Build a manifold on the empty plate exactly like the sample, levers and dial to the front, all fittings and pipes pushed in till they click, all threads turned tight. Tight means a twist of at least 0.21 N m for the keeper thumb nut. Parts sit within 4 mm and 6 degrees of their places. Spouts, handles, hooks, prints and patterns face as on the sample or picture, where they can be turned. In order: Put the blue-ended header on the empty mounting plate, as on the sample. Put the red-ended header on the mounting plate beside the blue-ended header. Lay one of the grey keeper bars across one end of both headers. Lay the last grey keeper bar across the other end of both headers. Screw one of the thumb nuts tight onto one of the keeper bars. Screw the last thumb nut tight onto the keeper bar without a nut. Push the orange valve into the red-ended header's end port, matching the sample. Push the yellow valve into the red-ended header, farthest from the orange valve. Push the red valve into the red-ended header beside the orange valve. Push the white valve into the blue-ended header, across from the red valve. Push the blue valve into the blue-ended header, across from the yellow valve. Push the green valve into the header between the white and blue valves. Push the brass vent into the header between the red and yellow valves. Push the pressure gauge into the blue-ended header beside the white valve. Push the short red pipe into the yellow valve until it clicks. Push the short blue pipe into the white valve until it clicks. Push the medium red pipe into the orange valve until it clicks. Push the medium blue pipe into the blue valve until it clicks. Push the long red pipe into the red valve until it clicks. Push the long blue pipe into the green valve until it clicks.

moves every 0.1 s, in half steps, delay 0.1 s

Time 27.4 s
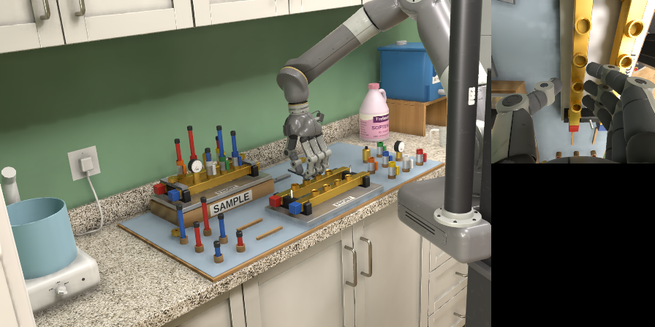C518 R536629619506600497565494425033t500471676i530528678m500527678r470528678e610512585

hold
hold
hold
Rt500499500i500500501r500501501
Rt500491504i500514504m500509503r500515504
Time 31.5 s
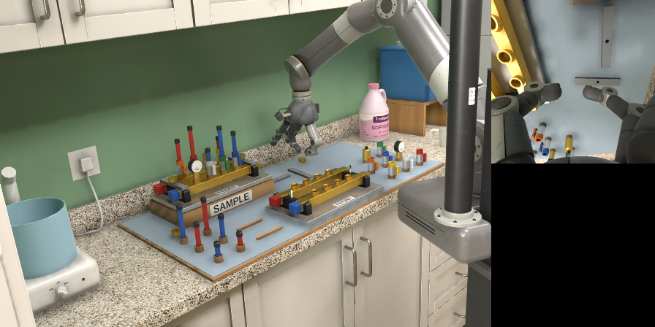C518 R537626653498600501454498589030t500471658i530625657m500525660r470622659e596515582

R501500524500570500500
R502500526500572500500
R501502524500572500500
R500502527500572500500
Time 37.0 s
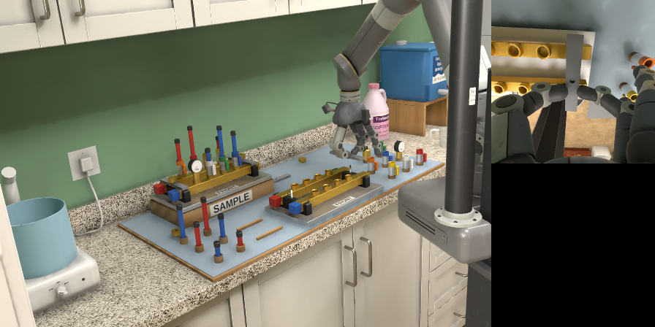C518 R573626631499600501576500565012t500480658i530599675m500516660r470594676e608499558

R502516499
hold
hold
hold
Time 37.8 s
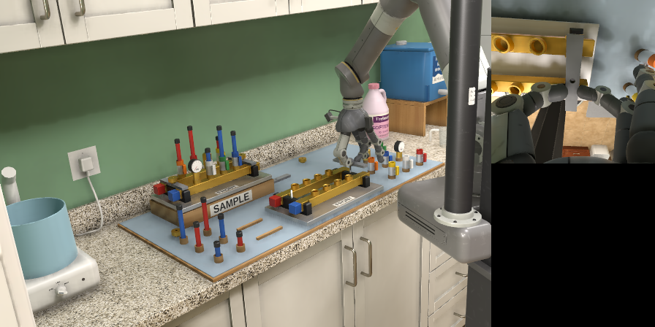C518 R574631630500600499575500566012t500480658i530599675m500516660r470594676e607500560

R500518500
R500522500
R500520500
R502514499
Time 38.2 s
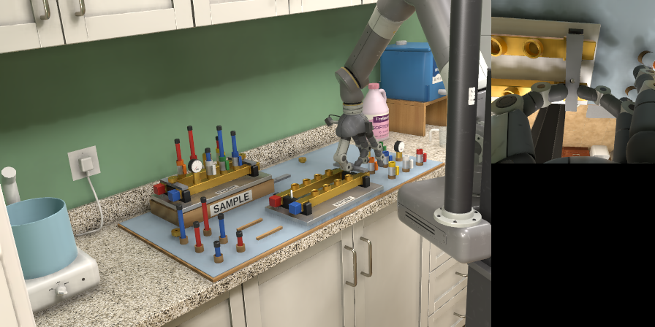C518 R574635630500600499575500566012t500480658i530599675m500516660r470594676e605501562

R502508499
hold
R500500500
hold
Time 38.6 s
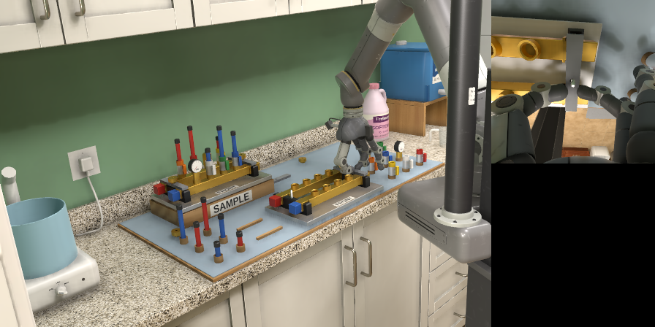C518 R574637630500600499575500566012t500480658i530599675m500516660r470594676e604502563

Rt500515492i500499500m500475484
Rt500505497m500490495
Rt500499500i500501500m500501500
Rt500498500i500501500m500502500
Rt500496500m500504500
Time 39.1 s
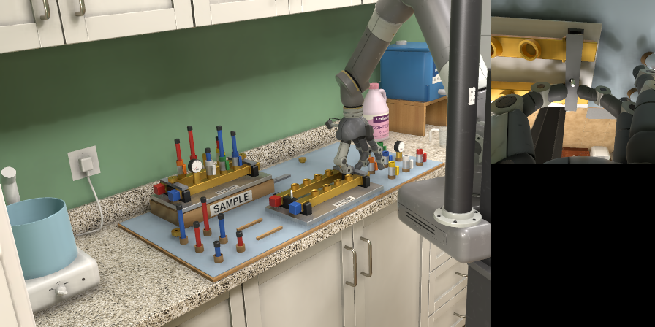C518 R574637630500600500575500566013t500480658i530599675m500516661r470594676e604502563

Rt500495500m500504500
Rt500491500i500512493m500509500r500514493
Rt500495500i500514491m500507500r500517491
Ri500513491r500521488
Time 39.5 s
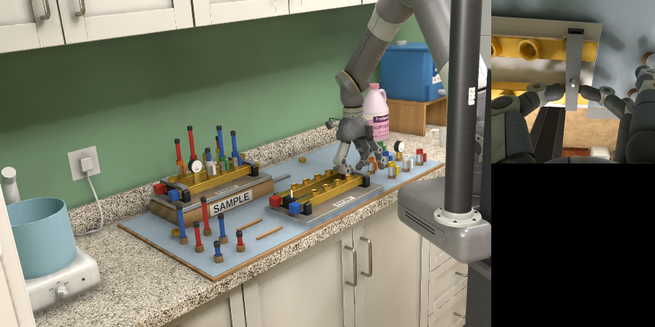C518 R574637630500600499575500566026t500473658i530606672m500523661r470601673e604502563

Ri500510492r500515490
Ri500512490m500500499r500512491
Ri500510492r500508493
R500498500
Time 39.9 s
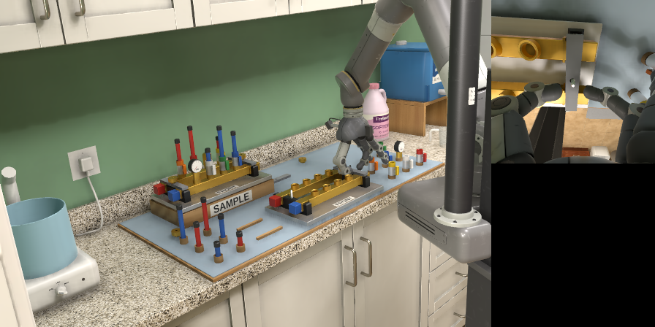C518 R574637630500600500575500566030t500472658i530620661m500525660r470620661e604502563

R500488500r500503497
R498474501500498500500i500501499
R484456508500488500500
R463448516500474500500
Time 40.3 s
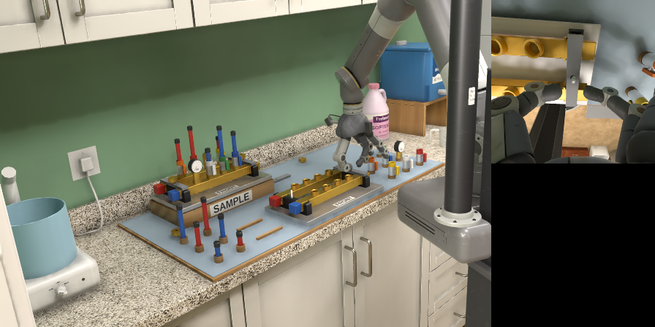C518 R574635630500600500575500566030t500472658i530624657m500525660r470624657e605501562

R437468530499454498500
R414496539499436498500
R405510546500430500500
R405510546501430502500
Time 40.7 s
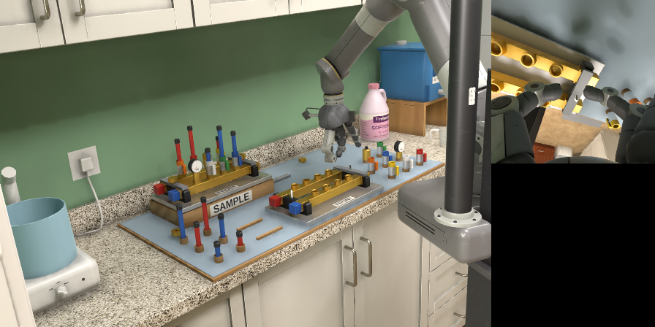C518 R559628637501600499543500590030t500472658i530625657m500525660r470624657e602504565

R406508545501430502500
R405508546501430502500
R404510544501430502500
R405510543501430502500
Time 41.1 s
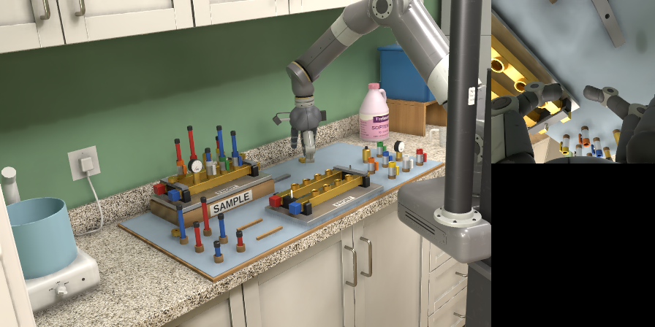C518 R540630646501600500497500600030t500472658i530625657m500525660r470624657e592513577

R408512544501430502500
R412522543501434502500
R431542533501450502500
R455560523501468502500
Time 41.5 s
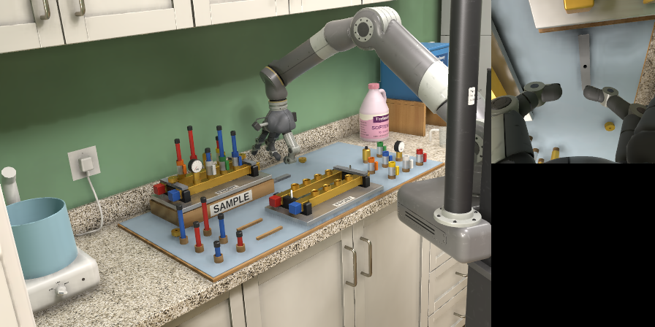C518 R518634657501600500443501582030t500472658i530625657m500525660r470624657e582528589

R479554511501484502500
R493536504
R500516500
R502506499501500502500
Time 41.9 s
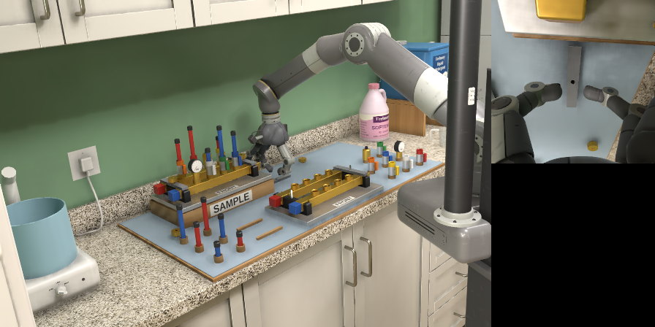C518 R514643659501600500434501575030t500472658i530625657m500525660r470624657e578537594

hold
hold
R500506500
R500516500
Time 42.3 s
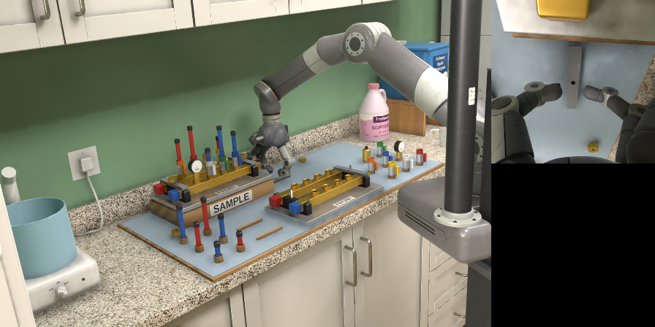C518 R514644659500600500434500575030t500472658i530625657m500525660r470624657e578537594

R500524500
R500524500
R502520499
R500514500
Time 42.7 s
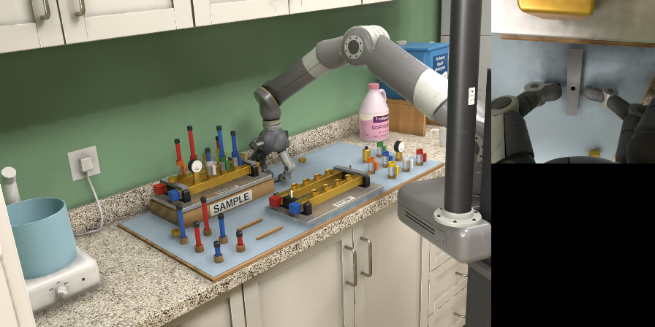C518 R514649659500600500434500575030t500472658i530625657m500525660r470624657e577539595

hold
R500502500
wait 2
Rt500504500m500496500
Rt500505500m500495500
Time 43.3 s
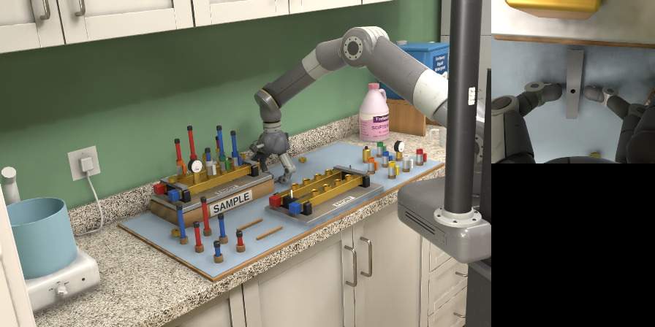C518 R514651659500600500434500575030t500472658i530625657m500525660r470624657e577540595

Rt500505500
Rt500504500m500495500
Rt500503500m500495500
Rt500503500m500495500
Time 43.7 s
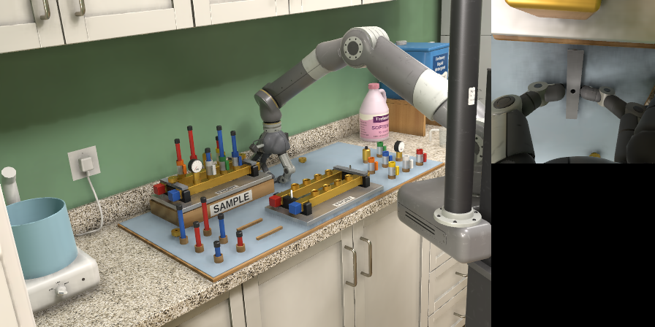C518 R514651659500600500434500575021t500476658i530625657m500521660r470624657e577540595

Rt500503500m500495500
Rt500502498i500499501m500495497r500499501
Rt500510494i500494505m500484490r500497503
Rt500516490i500493506m500474482r500494505
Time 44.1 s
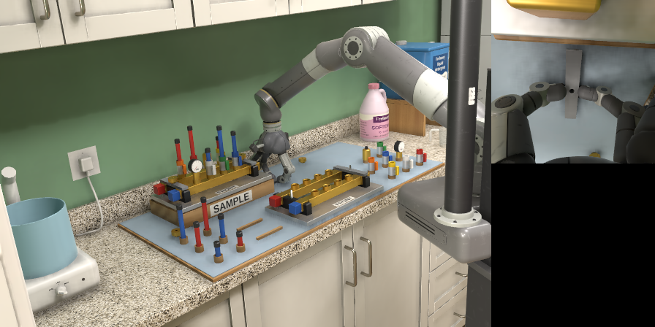C518 R514651659500600500434500575015t500478658i530625657m500517661r470624657e577540595

R500498500t500518489i500492506m500472481r500492506
R500490500t500519489i500492506m500471481r500492506
R502480499i500492506m500470480r500492506
R502470499t500519489i500492505r500492505
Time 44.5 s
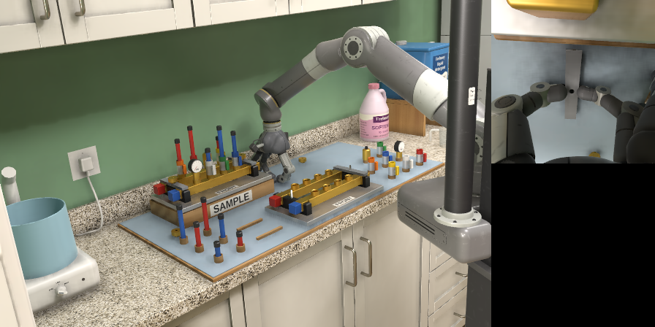C518 R514650659500600500434500575013t500479657i530618662m500515659r470618662e577539595

R500458500i500492505r500492505
R500436500i500492505r500492505
R501416497t500519488i500492505r500493504
R504402491500498500500i500492505r500493504
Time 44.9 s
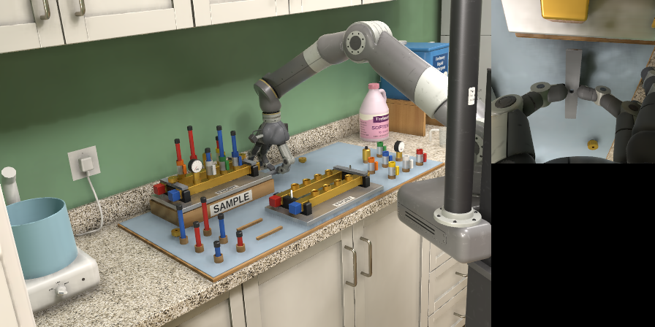C518 R514643659500600500434500575012t500480658i530608669m500515660r470608668e578535593

R510402479500494500500i500491504r500494504
R519416457500484500500i500493503r500495503
R528434432499474498500i500495502r500494503
R537460414499468498500
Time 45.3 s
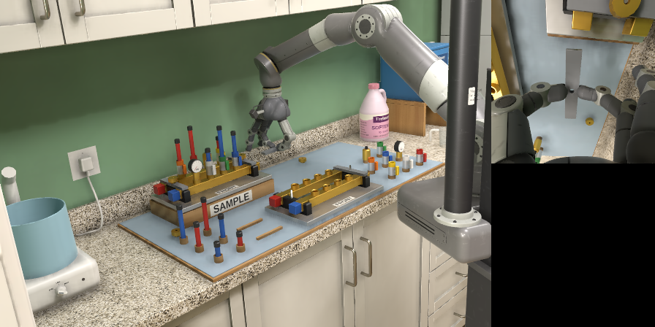C518 R516620654499600501430499571012t500480658i530596675m500515660r470600674e584524586

R541482405499464498500
R541494400499460498500
R537496401499454498500
R528496401499446498500
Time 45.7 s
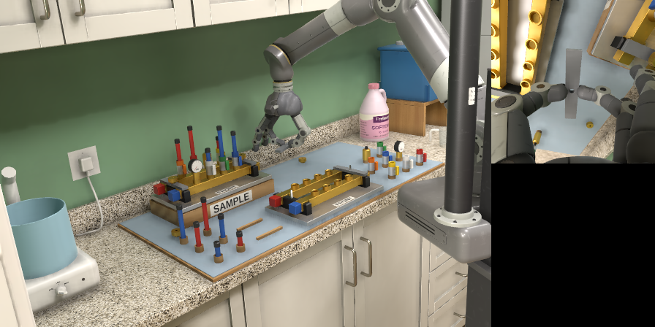C518 R523615637499600501415499553012t500480658i530595676m500515660r470596675e595510573

R517494402497438499500
R504494406497434499500
R495494415499432498500
R486496424499430498500
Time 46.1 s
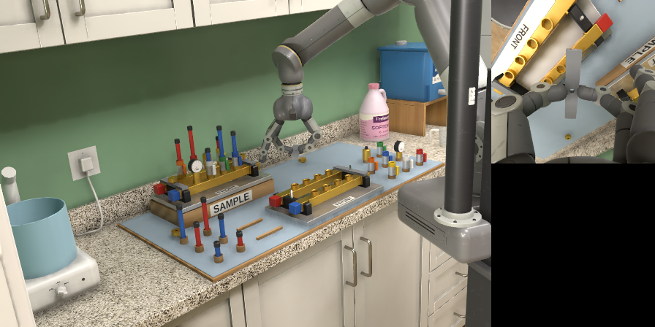C518 R528613612499600501400499506012t500480658i530595676m500515660r470596675e603502562

R480500429499430498500
R478518435499432498500
R479540441499438498500
R485560458498456501500
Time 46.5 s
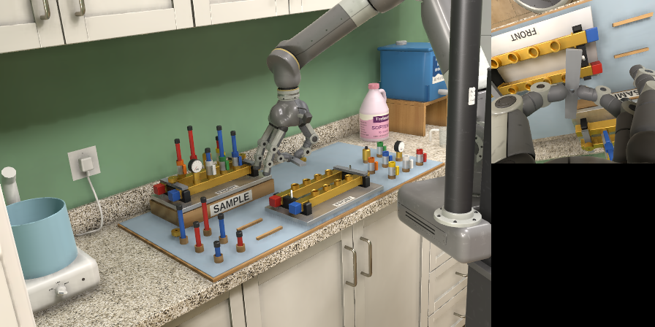C518 R525614596500600501411500454012t500480658i530595676m500515660r470596675e604500558

R493570477498476501500
R497558490498490501500
R499538498500496500500
R500516500
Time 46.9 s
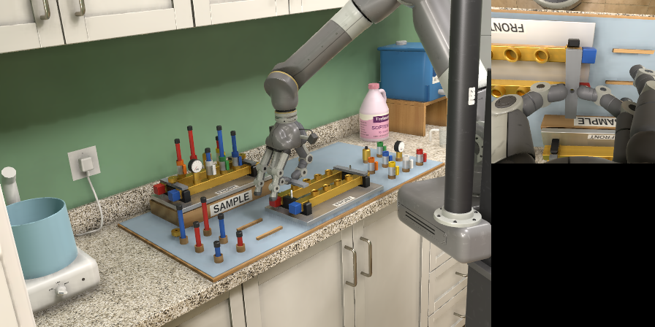C518 R522628590500600500424500435012t500480658i530595676m500515660r470596675e599503562

hold
hold
hold
R500506500
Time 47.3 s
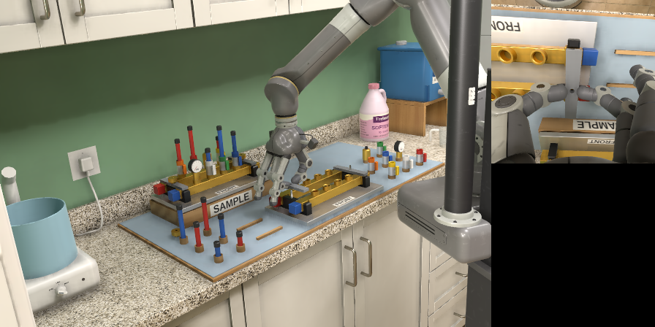C518 R522630590500600500425500434012t500480658i530595676m500515660r470596675e598504563

R502514499
R503516501
R501516502499500503500
R500518500
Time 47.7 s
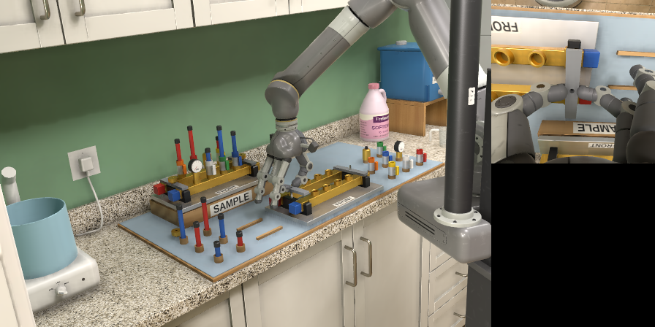C518 R522633590500600500425500434012t500480658i530595676m500515660r470596675e597504564

R500520500
R500520500t500519489m500470478r500499501
R500516500
R500508500
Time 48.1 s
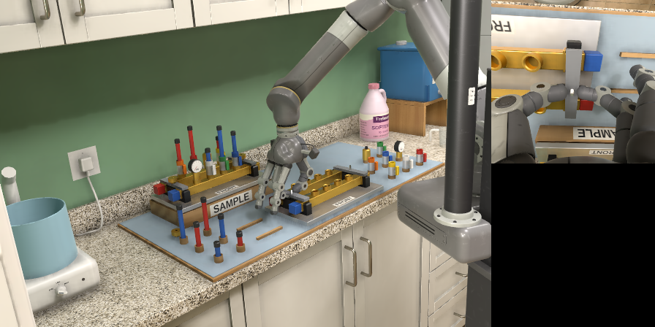C518 R522637590499600500424499434012t500480658i530595676m500515660r470595676e596506566

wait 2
Rt500510495m500483490
Rt500500501m500499500
Rt500498500m500501500
Rt500497500m500503500
Rt500496499m500503499
Rt500492500i500509496m500509500r500509496
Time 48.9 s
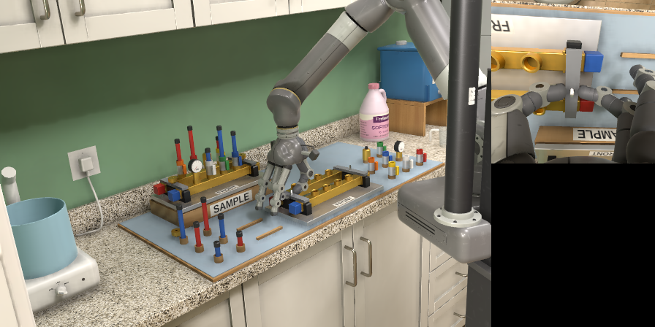C518 R522638590499600500425499434016t500478658i530595676m500517660r470595676e596506566

Ri500519490r500517491
Rt500497500i500520488r500518489
Ri500516489m500502500r500515490
Ri500513490r500513490
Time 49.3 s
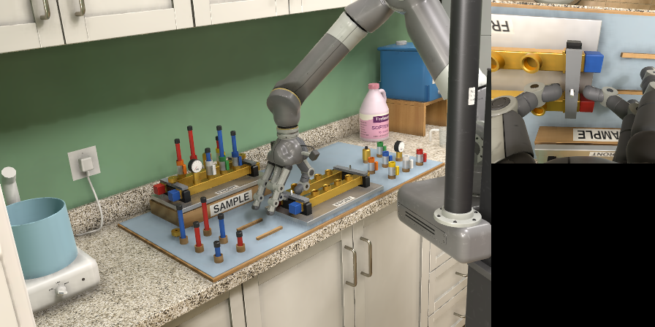C518 R522638590499600500425499434031t500471658i530610668m500525660r470609669e596506566

R500496500i500509493r500510492
R500490500r500507494
R497478499i500503498
R495468498
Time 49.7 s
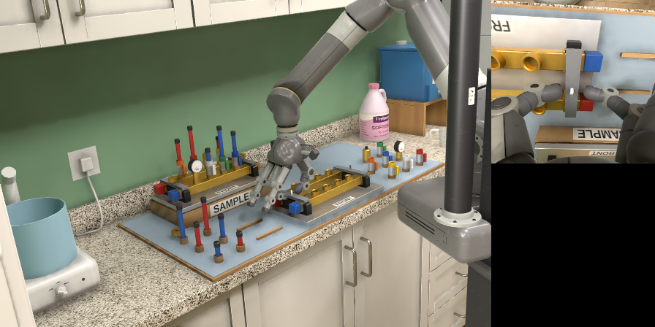C518 R522637590499600500424499434031t500472657i530623658m500526660r470622659e596506566

R489470496
R487482496r500501499
R489494496i500502498
Ri500502498
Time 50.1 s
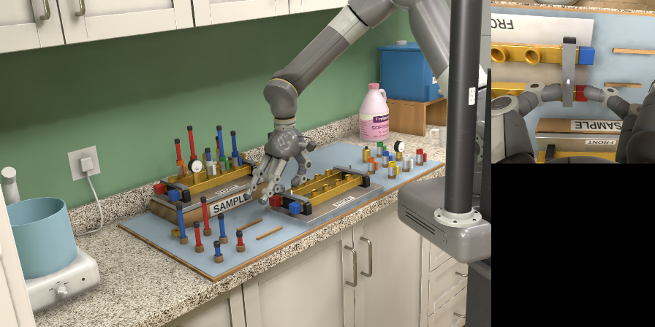C518 R521631589499600500425499434031t500472657i530623658m500526660r470624658e597505564

R498500501
hold
hold
Rt500498503i500503497m500502502
Rt500486513m500516512
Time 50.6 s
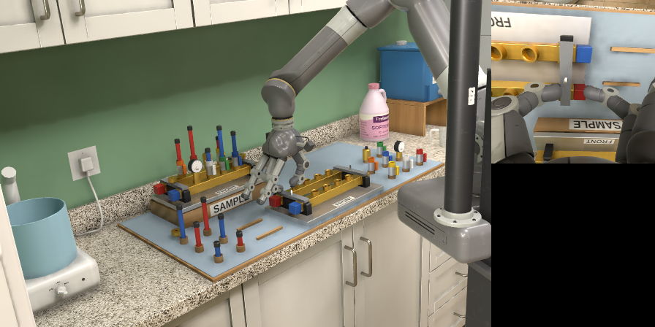C518 R519631589499600500425499434031t500472658i530623659m500526660r470625657e597505564

Rt500463521m500539519
Rt500448516m500550515
Rt500450506m500543506
Rm500529499
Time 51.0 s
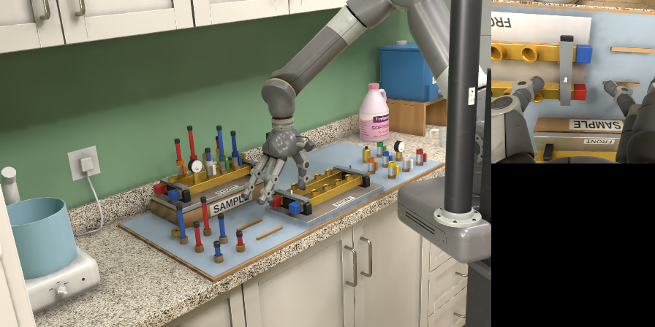C518 R519631589499600500425499434098t500440678i530622659m500562680r470625657e597505564

Rt500484497m500514498
Rt500495498
hold
R500494500t500508500i500502498m500492500
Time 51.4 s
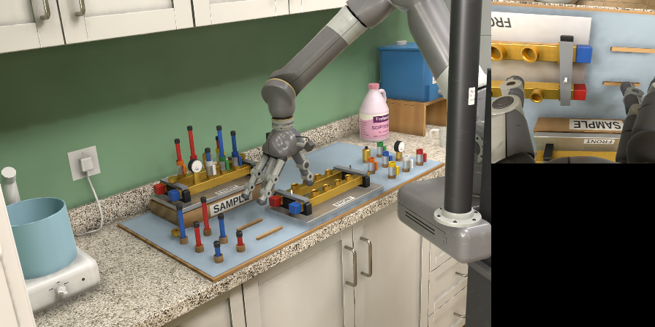C518 R519631589499600500425499434152t500408676i530622659m500590679r470625657e597505564

R497482499t500511500m500489500
R481470494502502499500t500511499m500490499
R455462487503506501500t500509499m500491499
R431460479503508501500t500507499m500490499
